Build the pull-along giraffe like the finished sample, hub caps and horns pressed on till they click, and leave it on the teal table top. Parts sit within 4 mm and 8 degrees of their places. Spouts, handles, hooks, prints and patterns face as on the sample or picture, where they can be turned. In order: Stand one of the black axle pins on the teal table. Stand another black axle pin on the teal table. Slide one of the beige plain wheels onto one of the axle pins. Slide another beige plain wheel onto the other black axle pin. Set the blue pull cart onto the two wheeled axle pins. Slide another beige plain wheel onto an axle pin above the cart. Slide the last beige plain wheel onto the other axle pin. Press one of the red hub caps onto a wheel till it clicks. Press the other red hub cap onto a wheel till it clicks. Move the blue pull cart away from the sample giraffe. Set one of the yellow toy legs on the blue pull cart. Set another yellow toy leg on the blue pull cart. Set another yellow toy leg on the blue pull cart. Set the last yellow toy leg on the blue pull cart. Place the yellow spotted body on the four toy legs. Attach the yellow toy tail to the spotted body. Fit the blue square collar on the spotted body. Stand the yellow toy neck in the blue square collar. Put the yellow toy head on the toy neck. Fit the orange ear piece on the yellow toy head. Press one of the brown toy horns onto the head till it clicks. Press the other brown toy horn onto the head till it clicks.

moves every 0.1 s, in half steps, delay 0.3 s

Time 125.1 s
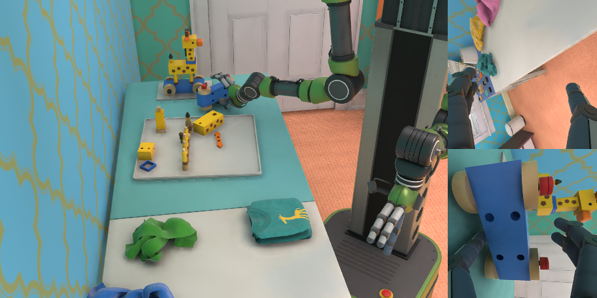C534 R481742709434511574492401508093t500440646i512552647m488549646e586695624 L580715464455566440540575553126t500575645i512426647m488426647e647695553

Ri500495500m500495500
Ri500495500m500495500
Ri500495500m500495500
Ri500495500m500495500
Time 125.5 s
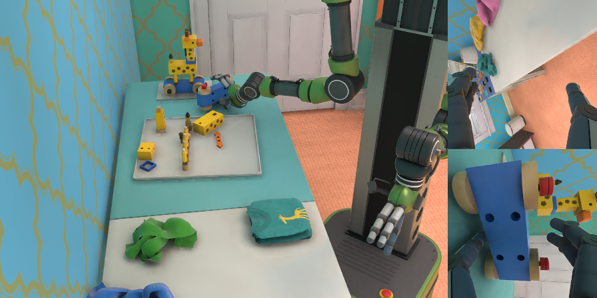C534 R481742709434511574492401508087t500440646i512546647m488542646e586695624 L580715464455566440540575553126t500575645i512426647m488426647e647695553

Ri500495500m500495500
Ri500495500m500495500
Ri500495500m500495500
Ri500495500m500495500
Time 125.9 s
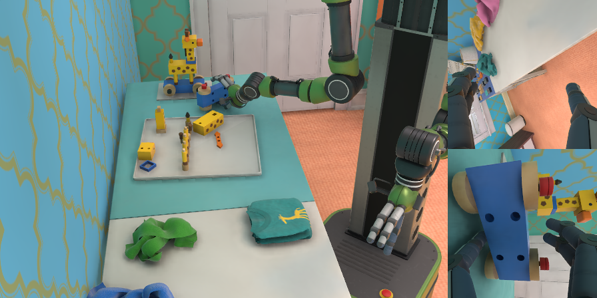C534 R481742709434511574492401508080t500440646i512540647m488536646e586695624 L580715464455566440540575553126t500575645i512426647m488426647e647695553

Ri500495500m500495500
Ri500495500m500495500
Ri500495500m500495500
Ri500495500m500495500
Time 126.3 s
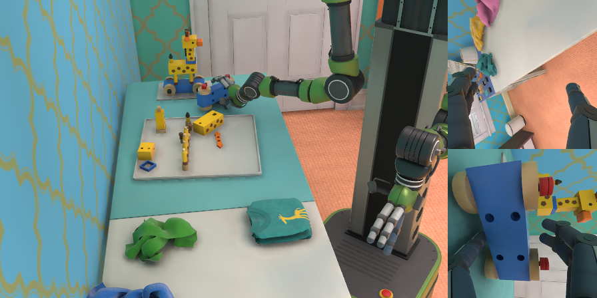C534 R481742709434511574492401508076t500440646i512535647m488531646e586695624 L580715464455566440540575553126t500575645i512426647m488426647e647695553

Ri500495500m500496500
Ri500495500m500496500
Ri500495500m500496500
Ri500495500m500496500
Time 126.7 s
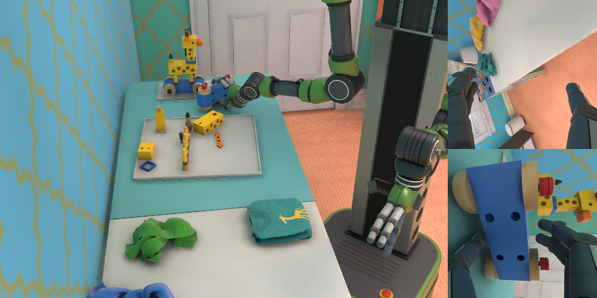C534 R481742709434511574492401508070t500440646i512529647m488525646e586695624 L580715464455566440540575553126t500575645i512426647m488426647e647695553

Ri500495500m500496500
Ri500495500m500496500
Ri500495500m500496500
Ri500495500m500496500
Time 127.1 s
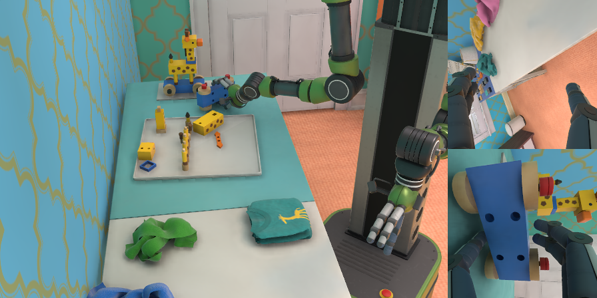C534 R481742709434511574492401508064t500440646i512523647m488520646e586695624 L580715464455566440540575553126t500575645i512426647m488426647e647695553

Ri500495500m500496500
Ri500495500m500496500
Ri500495500m500495500
Ri500495500m500501500
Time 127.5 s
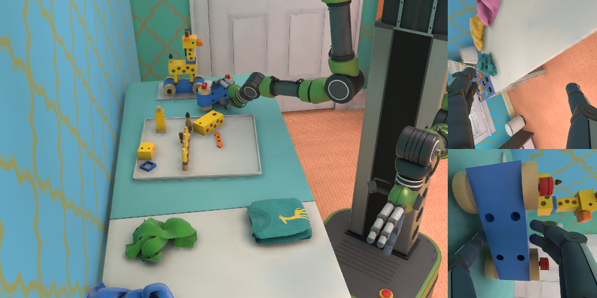C534 R481742709434511574492401508059t500440646i512518647m488516646e586695624 L580715464455566440540575553126t500575645i512426647m488426647e647695553

Rt500503500i500498499m500498499
Rt500513501i500492496m500492497
Rt500523501i500486493m500485494
Rt500528499i500481491m500481491
Rt500526499
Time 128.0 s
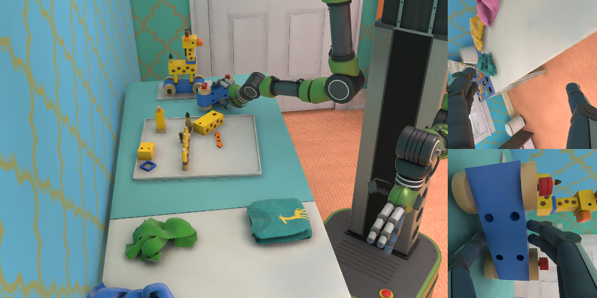C534 R481741709434511574493401508055t500442646i512514647m488515646e586695624 L580715464455566440540575553126t500575645i512426647m488426647e647695553

Rt500527498i500478491m500479491
hold
R502496502
R502484500
R503468493
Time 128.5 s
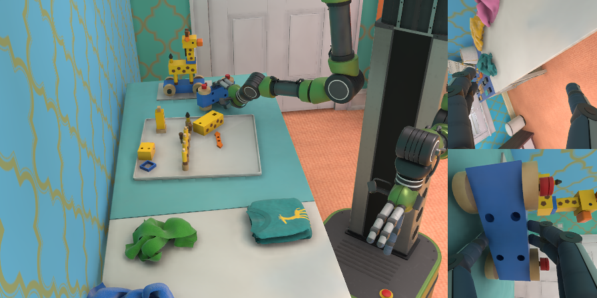C534 R481742709434511574493401508050t500446646i512514647m488514646e586695624 L580715464455566440540575553126t500575645i512426647m488426647e647695553

R503452479498502498500
R504446461495504497500
R505442439491506493500
R506444418484508488500
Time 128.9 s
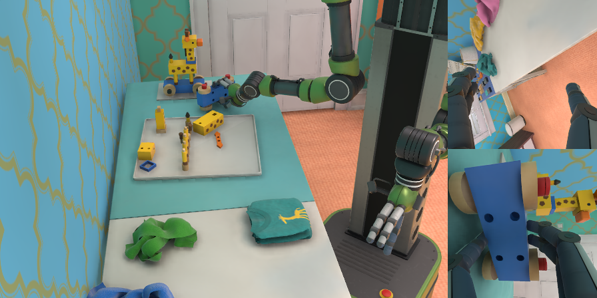C534 R481739708434511574492401508050t500445645i512512647m488512646e588695623 L580715464455566440540575553126t500575645i512426647m488426647e647695553

R503448398478512485500
R499450385475514483500
R496456375471516484500
R491460372469516484500
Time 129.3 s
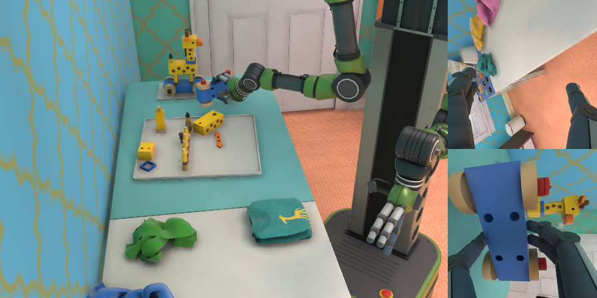C534 R482730697438520576487402515050t500445645i512512647m488512646e594694625 L580715464455566440540575553126t500575645i512426647m488426647e647695553

R486466369467516485500
R480470367465514485500
R476476366463514485500
R472482367462514488500
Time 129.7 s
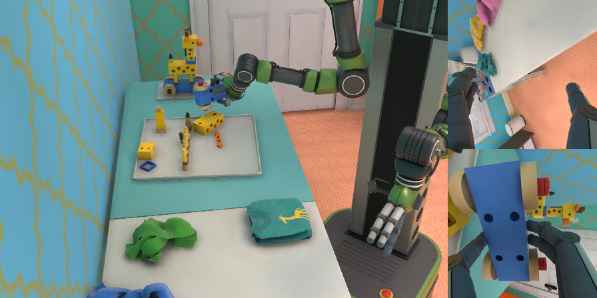C534 R481722672450541576480409536050t500445645i512512647m488512646e591695633 L580715464455566440540575553126t500575645i512426647m488426647e647695553

R468486365460514488500
R464490368458512488500
R460494368456512488500
R456498371454512489500
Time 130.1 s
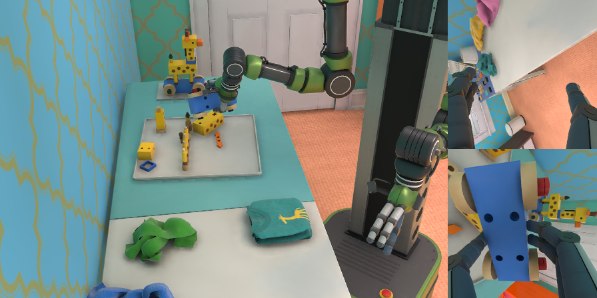C534 R477720652459558570477419554050t500445645i512512647m488512646e576697635 L580715464455566440540575553126t500575645i512426647m488426647e647695553

R453502372454512487500
R449506374454510487500
R445510377455510484500
R442514379455512482500
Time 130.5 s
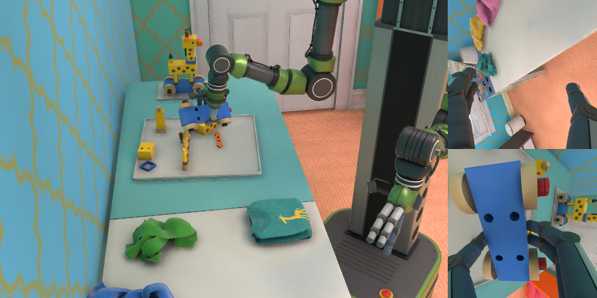C534 R470720629468577555477437574050t500445645i512512647m488512646e560697631 L580715464455566440540575553126t500575645i512426647m488426647e647695553

R438520382457512480500
R434524384457512480500
R431530389457512480500
R429536393457514482500
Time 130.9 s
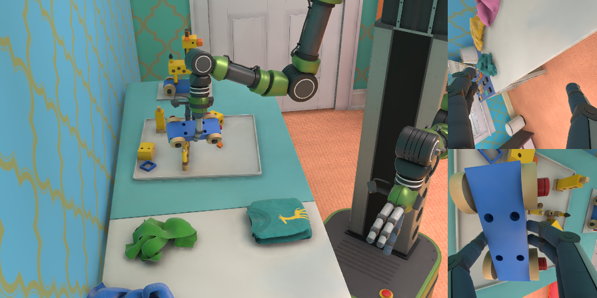C534 R461723607480591535478461589050t500445645i512513647m488513646e544693626 L580715464455566440540575553126t500575645i512426647m488426647e647695553

R429542401459514484500
R432546411462514488500
R438548422466514489500
R446552435471512492500
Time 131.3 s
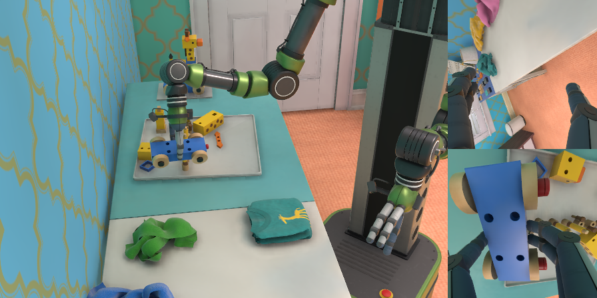C534 R449729587493599513482486597050t500445645i512513647m488513646e529687622 L580715464455566440540575553126t500575645i512426647m488426647e647695553

R454554450479510495500
R464554465486508498500
R478548477490504499500
R488538490
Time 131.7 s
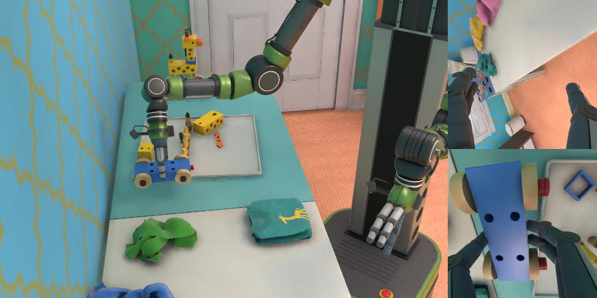C534 R438740572501600494489506599050t500445645i512513647m488513646e518680619 L580715464455566440540575553126t500575645i512426647m488426647e647695553

R495526497
R500514500
R502506500
hold
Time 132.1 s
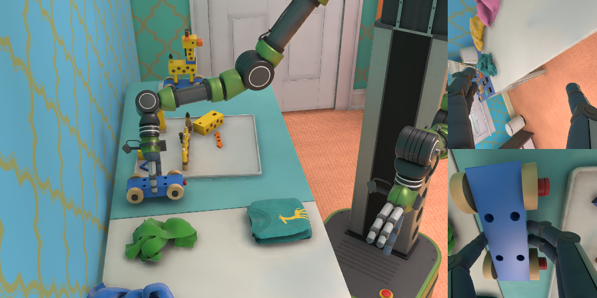C534 R435748569501599490491510599050t500446645i512513647m488513646e514677617 L580715464455566440540575553126t500575645i512426647m488426647e647695553

hold
hold
hold
hold
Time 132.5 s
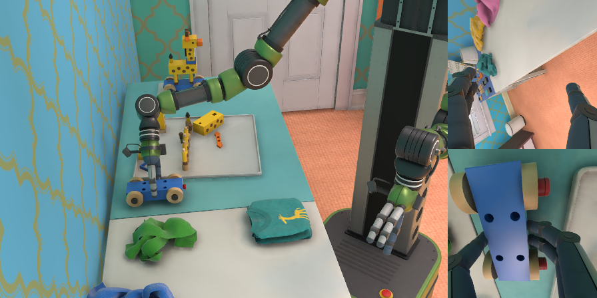C534 R435749569501599490491510599050t500446645i512513647m488513646e513677617 L580715464455566440540575553126t500575645i512426647m488426647e647695553

R504494501
R504492501
hold
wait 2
R504502499502500502500
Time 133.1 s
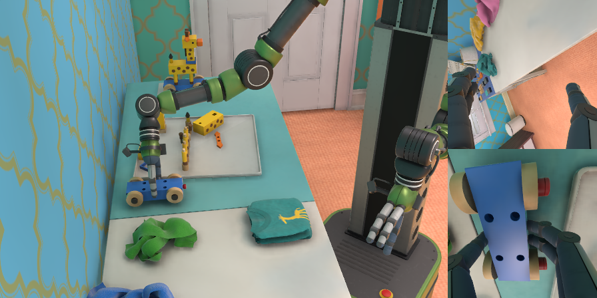C534 R435749569501599490491510599050t500446645i512513647m488513646e514677617 L580715464455566440540575553126t500575645i512426647m488426647e647695553

R504508497505502503500
R504510497
R504508499
R502504502
R502502502
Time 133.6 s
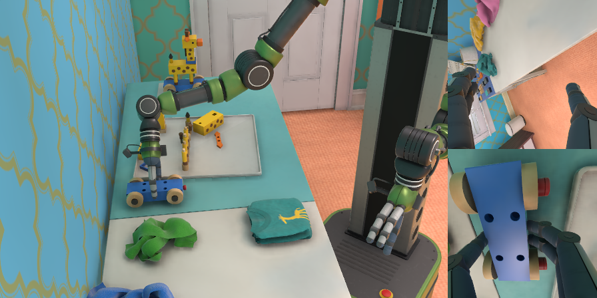C534 R435750569500600492491508599050t500446645i512513647m488513646e514677617 L580715464455566440540575553126t500575645i512426647m488426647e647695553

R502500502
hold
hold
hold
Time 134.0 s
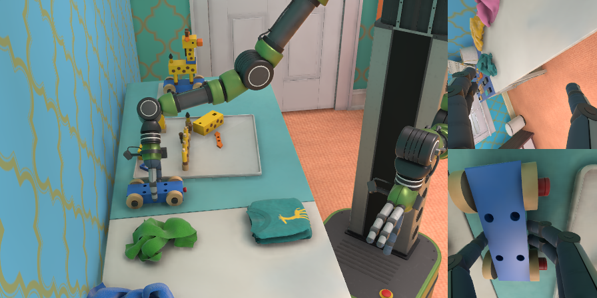C534 R435752569500600492492508599050t500446645i512513647m488513646e514677617 L580715464455566440540575553126t500575645i512426647m488426647e647695553

hold
R502498500t500521500i500484493m500484493
R502496500t500507501i500494498m500494498
Rt500499500i500501500m500501500
R504494501t500498500i500502500m500502500
R504482501t500497500i500503500m500503500
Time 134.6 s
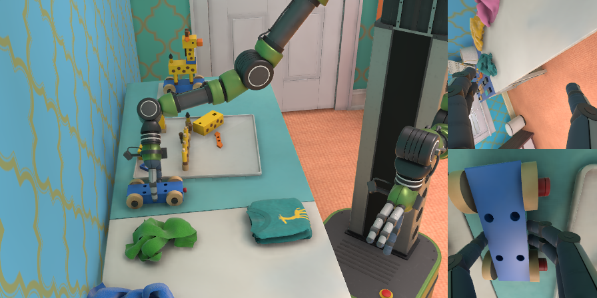C534 R435752569500600492492508599051t500445645i512513647m488513647e514677617 L580715464455566440540575553126t500575645i512426647m488426647e647695553

R502468502t500497500i500504500m500504500
R502452502500498500500t500489500i500519499m500520500
R504446501500494502500t500498501i500505500m500504500
R505450503497482507500t500512500i500500499
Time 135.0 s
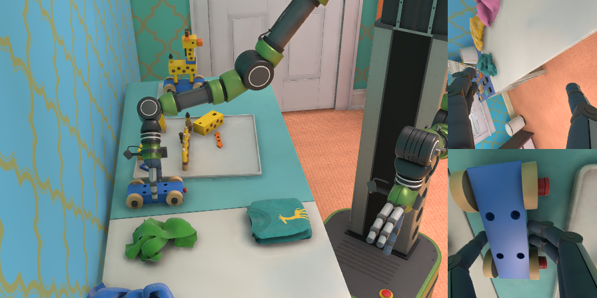C534 R435749569500600492492508599060t500441645i512518647m488518647e515677617 L580715464455566440540575553126t500575645i512426647m488426647e647695553

R507462505496470513500t500512500
R507474507496460517500t500510500
R507480507497456519500t500511500
R509482507497456519500t500511500
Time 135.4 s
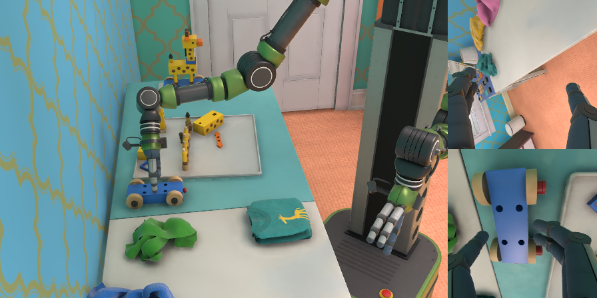C534 R435741569497599490482509598059t500446646i512522647m488522647e516679618 L580715464455566440540575553126t500575645i512426647m488426647e647695553

R509484509499456518500t500511500
R510486511499458520500t500511500
R510486511501458520500t500512500
R510486511501458522500t500512500
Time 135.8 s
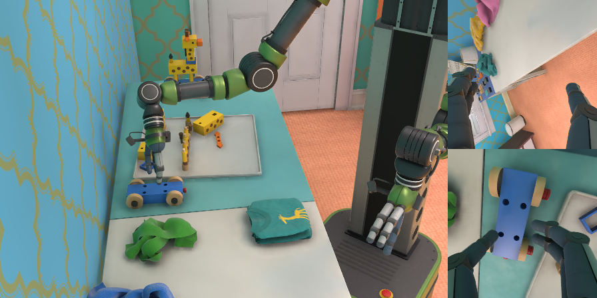C534 R436739570489598487456507590046t500458646i512521646m488521647e518680619 L580715464455566440540575553126t500575645i512426647m488426647e647695553

R512488512503458522500t500513500
R512488512506458523500t500503499i500497500m500497499
R512488512506460523500t500509497i500491498m500492498
R512490512508460523500t500504499i500499500m500499500
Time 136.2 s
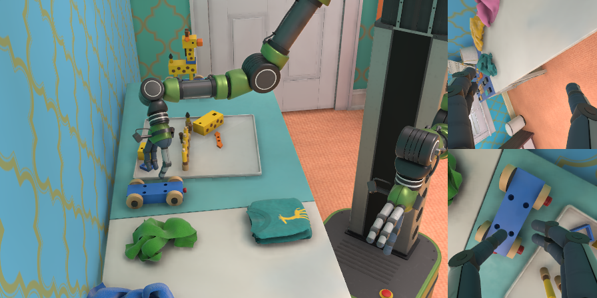C534 R438736572479596483432498573029t500474646i512521646m488521647e520682620 L580715464455566440540575553126t500575645i512426647m488426647e647695553

R510490513508460523500t500509498i500497499m500496499
R510490513510460525500t500500501i500505501m500505501
R512490512510460525500i500504501
R512490512512462525500
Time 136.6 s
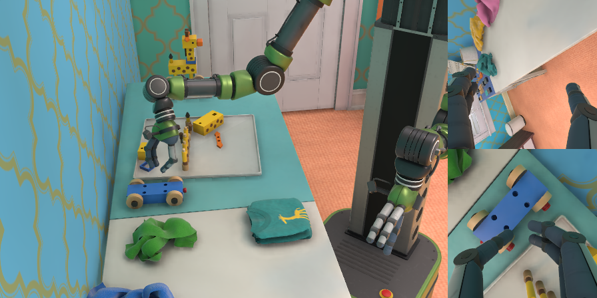C534 R439735574470594481419486557020t500480644i512517646m488517646e524684620 L580715464455566440540575553126t500575645i512426647m488426647e647695553

R512492512512462527500t500498501
R512492512512464527500
R512492514514464526500
R512492514516464528500
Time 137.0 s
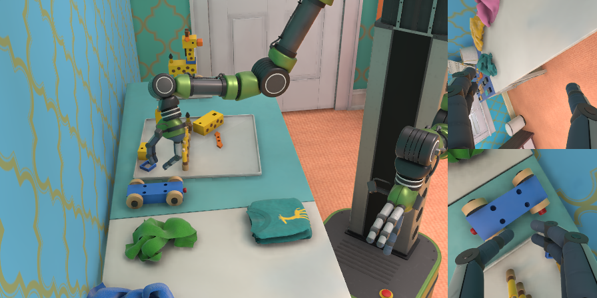C534 R440733576461590478411470535025t500479645i512520647m488521647e528686621 L580715464455566440540575553126t500575645i512426647m488426647e647695553

R512492514516464528500
R512494512518466528500
R512494512520466525500
R512492514522466525500
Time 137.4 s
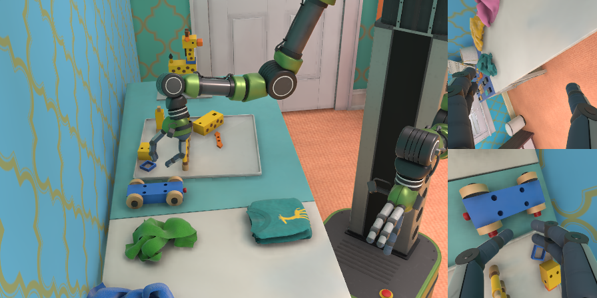C534 R442732579452584476412453512026t500478646i512521647m488521647e534689622 L580715464455566440540575553126t500575645i512426647m488426647e647695553

R513494516524466523500
R512492514525466520500
R512494514527466516500
R510492515528466514500
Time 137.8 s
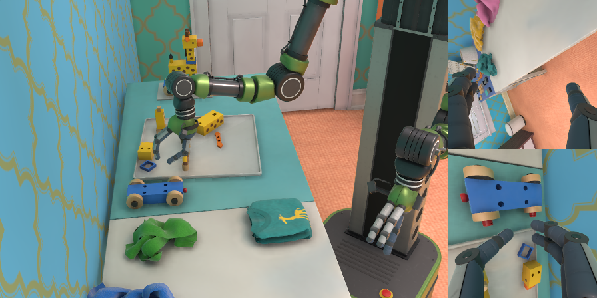C534 R443731581444579476421441488026t500478646i512521647m488521647e540692623 L580715464455566440540575553126t500575645i512426647m488426647e647695553

R510494515528466514500
R512494514530464514500
R512494514530464514500
R511494517530466510500
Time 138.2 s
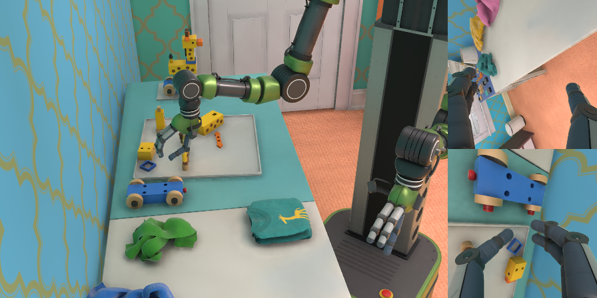C534 R445730583442578477432438462026t500478646i512521647m488521647e543693623 L580715464455566440540575553126t500575645i512426647m488426647e647695553

R510494515531466505500
R510494515531466502500
R510494515532464499500
R510494515532466495500
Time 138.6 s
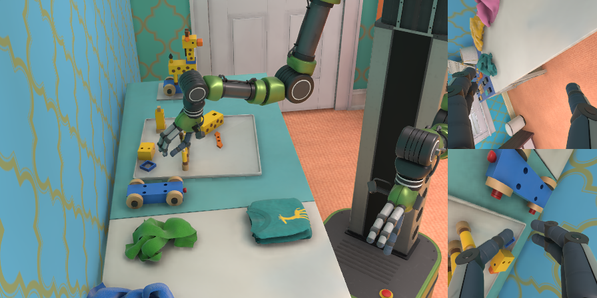C534 R447730586442579478446443438026t500478646i512521647m488521647e546693623 L580715464455566440540575553126t500575645i512426647m488426647e647695553

R508494513531466491500
R508494513529466490500
R508494513528464488500
R508494513528464488500
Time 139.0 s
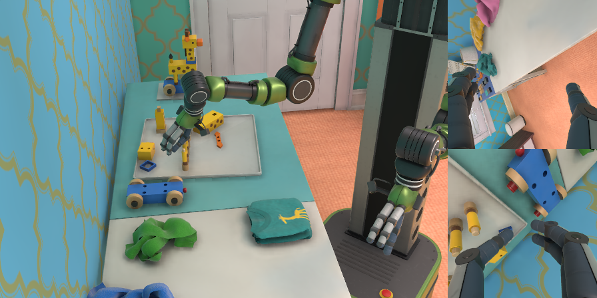C534 R448729588448584482461458418026t500478646i512521647m488521647e545693622 L580715464455566440540575553126t500575645i512426647m488426647e647695553

R508494513526464486500
R508496513524462486500
R508496513524462484500
R508496513522462485500
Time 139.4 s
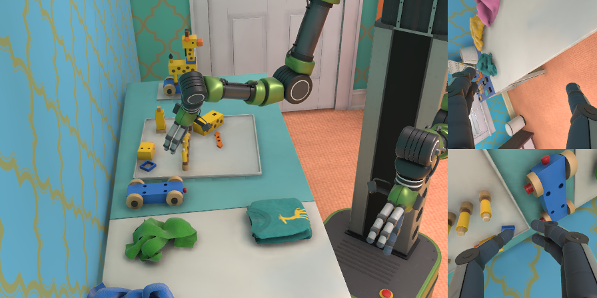C534 R449728591459590486478476406026t500478646i512521647m488521647e543692621 L580715464455566440540575553126t500575645i512426647m488426647e647695553

R508494513522462483500
R508494515520460483500
R508496515518460483500
R508496515516458483500
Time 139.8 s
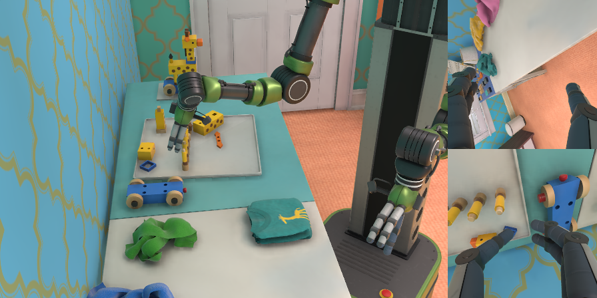C534 R451728593470595491499490401026t500478646i512521647m488521647e542692620 L580715464455566440540575553126t500575645i512426647m488426647e647695553

R508496513513458482500
R508496513513458482500
R508498515511460480500
R511498517511460480500
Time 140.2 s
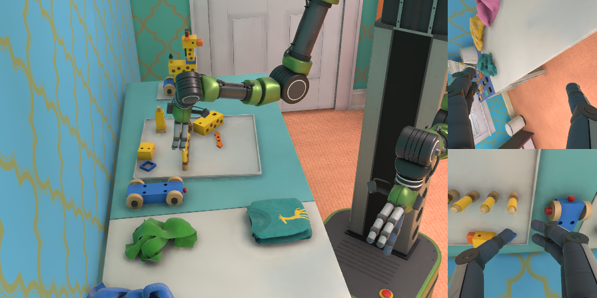C534 R452728595483598495523499403026t500478646i512521647m488521647e541691620 L580715464455566440540575553126t500575645i512426647m488426647e647695553

R511500519509462480500
R511506517506470485500
R510514513503482491500
R507512509
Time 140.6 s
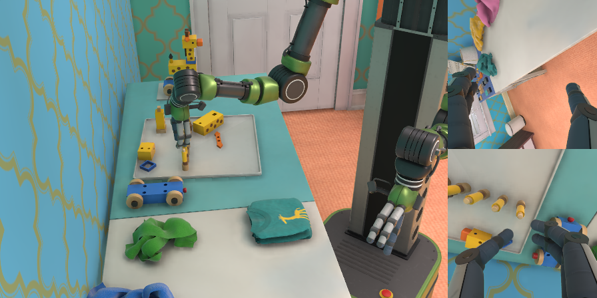C534 R454728598496600499546501411026t500478646i512521647m488521647e540691620 L580715464455566440540575553126t500575645i512426647m488426647e647695553

hold
hold
hold
hold
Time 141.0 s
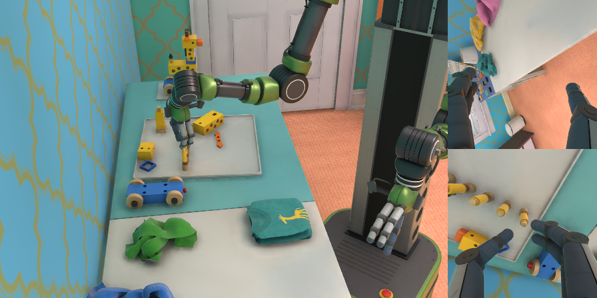C534 R455730600500600500553500415026t500478646i512521647m488521647e541692621 L580715464455566440540575553126t500575645i512426647m488426647e647695553

hold
R500500500
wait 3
R504506501
R505514503
R507524503500498500500
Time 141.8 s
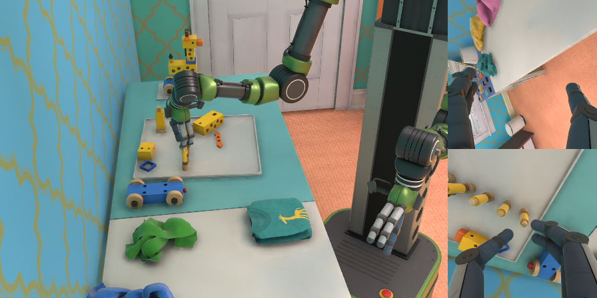C534 R455730600500600500553500415026t500478646i512521647m488521647e541692621 L580715464455566440540575553126t500575645i512426647m488426647e647695553

R504530501
R502538502
R502540500t500504500i500496500m500496500
R502534502t500505500i500495500m500495500
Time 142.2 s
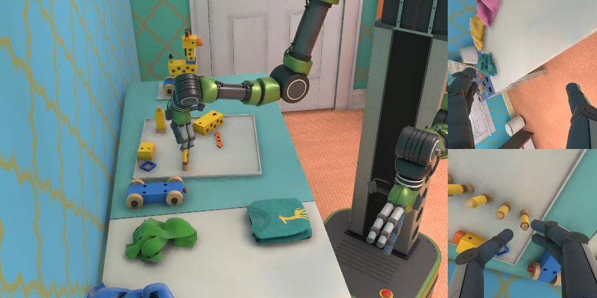C534 R455734600500600500554500416026t500478646i512521647m488521647e542692621 L580715464455566440540575553126t500575645i512426647m488426647e647695553

R502522500t500505500i500495500m500495500
R502510502t500505500i500495500m500495500
R502504502t500505500i500495500m500495500
Rt500505500i500495500m500495500
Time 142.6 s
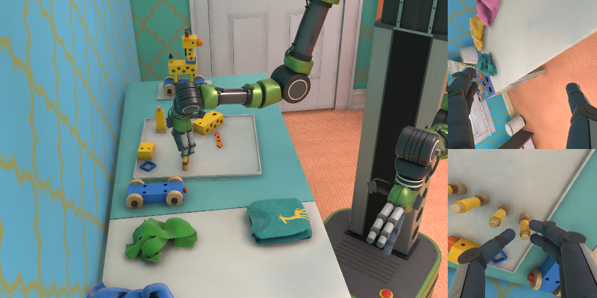C534 R455740600500600500554500416017t500482646i512517647m488517647e543692622 L580715464455566440540575553126t500575645i512426647m488426647e647695553

Rt500505500i500495500m500495500
Rt500501500i500495500m500499500
Rt500505498i500497498m500496498
Rt500510495i500494496m500493496
